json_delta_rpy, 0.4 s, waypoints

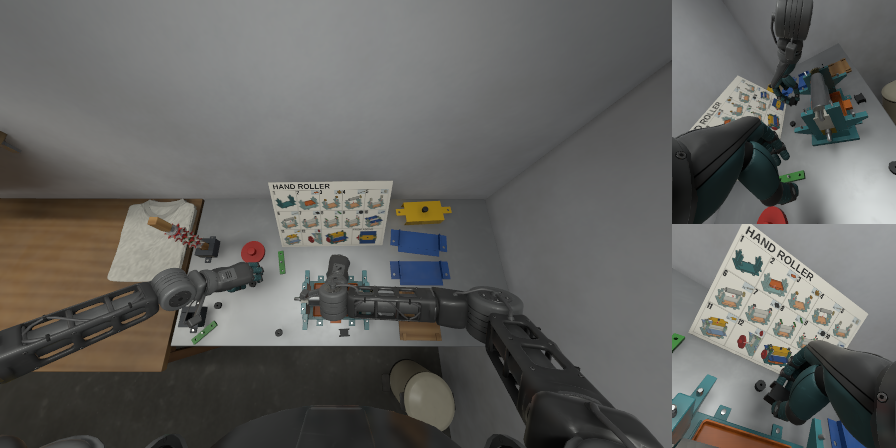R 349 3 933, 1 0 -100, 98 -17 1, 21, tips 15 29 124, 23 65 125, 6 64 126, -10 42 56. L 300 268 996, 0 -1 -100, -47 88 -1, 35, tips 15 -22 124, 21 -72 126, 4 -72 125, -12 -72 121. Base. Head 0 69. Camera 216 0 1723, 36 0 -93, 0 -100 0

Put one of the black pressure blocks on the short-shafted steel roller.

{"right": {"position": {"x": -27.4, "y": 31.8, "z": 44.0}, "rotation": {"roll": -0.1, "pitch": 0.2, "yaw": 31.2}, "grip": 0.07, "thumb": {"thumb_x": 0.9, "thumb_y": 14.4, "thumb_z": -4.0}, "index": {"index_x": -0.9, "index_y": -6.8, "index_z": -2.2}, "middle": {"middle_x": 0.3, "middle_y": -7.7, "middle_z": -3.0}, "ring": {"ring_x": 0.0, "ring_y": 0.0, "ring_z": -0.1}}, "left": {"position": {"x": 0.0, "y": 0.2, "z": 0.1}, "rotation": {"roll": 0.1, "pitch": 0.1, "yaw": -0.1}, "thumb": {"thumb_x": -0.1, "thumb_y": -0.1, "thumb_z": 0.0}, "index": {"index_x": 0.0, "index_y": -0.7, "index_z": 0.1}, "middle": {"middle_x": 0.1, "middle_y": -1.0, "middle_z": -0.1}}}
